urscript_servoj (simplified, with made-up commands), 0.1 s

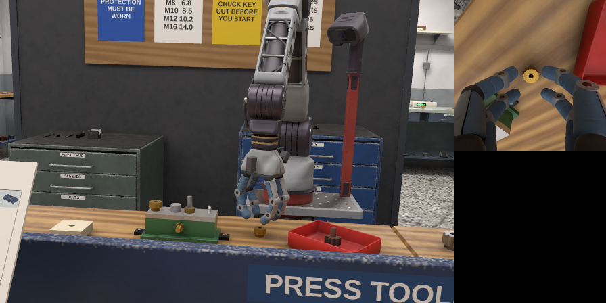R joints 11 18 122 -1 40 -64, 739 -83 53, 1 -1 -100, 59 81 0, 32, tips 18 -24 147, 18 24 147, -18 24 147, -18 -23 147. Torso joints 356. Camera 1750 -81 363, -98 -8 -17, -9 100 3
servoj([0.1837, 0.3195, 2.1207, -0.0092, 0.6941, -1.1144])
rq_move(191)
set_thumb([0.018, -0.024, 0.147])
set_index([0.018, 0.024, 0.147])
set_middle([-0.018, 0.024, 0.147])
set_ring([-0.018, -0.023, 0.147])
set_torso([0.356])

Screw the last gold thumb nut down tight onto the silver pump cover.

servoj([0.1849, 0.3248, 2.1224, -0.0038, 0.6869, -1.1195])
set_thumb([0.018, -0.025, 0.147])
set_middle([-0.018, 0.023, 0.147])
